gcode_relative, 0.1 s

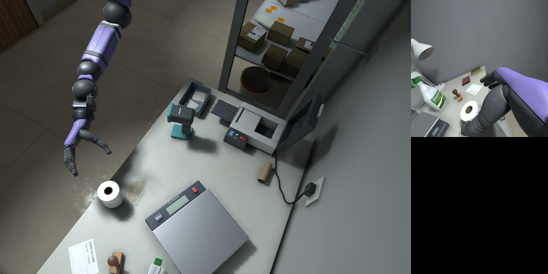R 615 261 915, 30 85 -43, 94 -34 0, 93, tips 15 -10 122, 21 103 119, 4 105 123, -13 105 119, -28 102 98. Base. Camera 796 672 1676, -50 -16 -85, -46 88 10

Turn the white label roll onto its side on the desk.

G91 G1 X0.0 Y0.0 Z-9.4
